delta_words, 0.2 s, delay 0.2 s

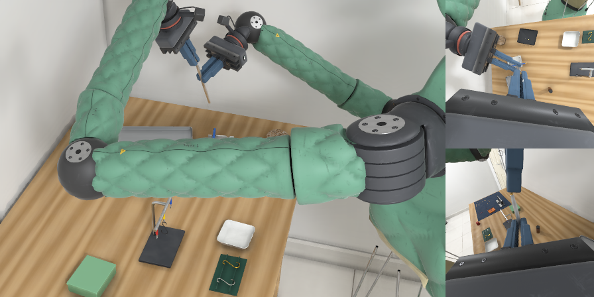R -26 924 1445, -61 32 -72, -77 -1 64, 7. L -52 860 1424, 43 90 12, -42 32 -85, 3. Camera 2053, 2 63 78, 100 -3 0

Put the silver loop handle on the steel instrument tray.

R right 0 tipaway 0 close 7 L right 3 up 2 away 3 tipaway 8 cw 35 tipleft 10 open 1
